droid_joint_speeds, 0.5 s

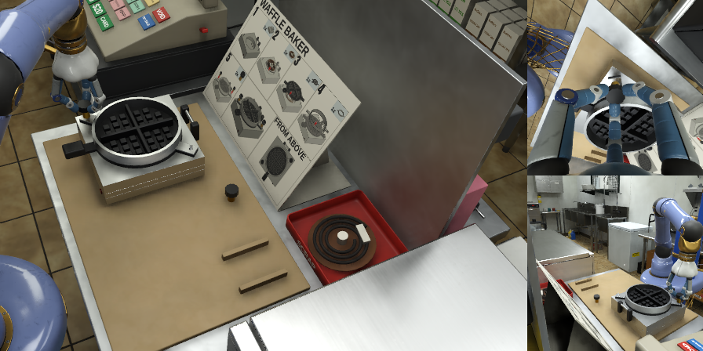R joints -21 30 39 83 -19 73 58, 393 368 128, 0 0 -100, 100 7 0, 22, tips 0 -19 145, 16 10 145, -17 9 145. Torso joints 480. Base. Camera 256 -578 938, 37 56 -74, 88 -46 8

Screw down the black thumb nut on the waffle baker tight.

[-0.32, -0.07, -0.49, -0.02, 0.25, -0.03, 1.98, 0.79, 0.000, 0.000, 0.000, 0.000, -0.003, -0.002, 0.001, 0.003, 0.000, 0.001, 0.000, 0.000, 0.000]
